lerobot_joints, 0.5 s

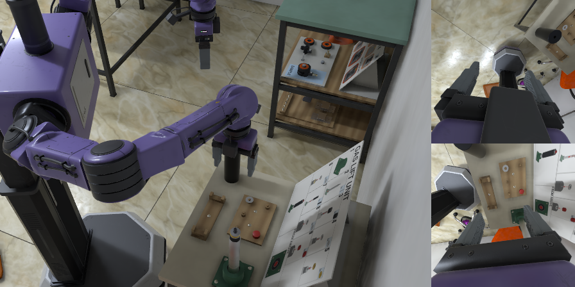R joints 121 42 58 101 83 93 -42, 510 -190 258, 0 -1 -100, 90 -43 0, 80. L joints 162 18 26 110 -6 -75 55, 449 163 351, 0 0 -100, 0 -100 0, 94. Torso joints 751. Base. Camera 429 -909 1106, 3 68 -73, 100 -6 -1
{"right_j1.pos": 120.8, "right_j2.pos": 41.9, "right_j3.pos": 58.4, "right_j4.pos": 100.6, "right_j5.pos": 82.9, "right_j6.pos": 92.5, "right_j7.pos": -42.0, "right_grip.pos": 85, "left_j1.pos": 162.0, "left_j2.pos": 18.2, "left_j3.pos": 25.9, "left_j4.pos": 109.6, "left_j5.pos": -5.6, "left_j6.pos": -75.2, "left_j7.pos": 54.7, "left_grip.pos": 100, "t1.pos": 750.5, "forward.pos": 0.0, "left.pos": 0.0, "turn_left.pos": 0.0}

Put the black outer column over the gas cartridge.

{"right_j1.pos": 110.7, "right_j2.pos": 22.7, "right_j3.pos": 63.9, "right_j4.pos": 90.5, "right_j5.pos": 84.4, "right_j6.pos": 86.8, "right_j7.pos": -29.3, "right_grip.pos": 85, "left_j1.pos": 162.0, "left_j2.pos": 18.2, "left_j3.pos": 25.9, "left_j4.pos": 109.5, "left_j5.pos": -5.6, "left_j6.pos": -75.2, "left_j7.pos": 54.7, "left_grip.pos": 100, "t1.pos": 750.4, "forward.pos": 0.2, "left.pos": 0.0, "turn_left.pos": 0.0}
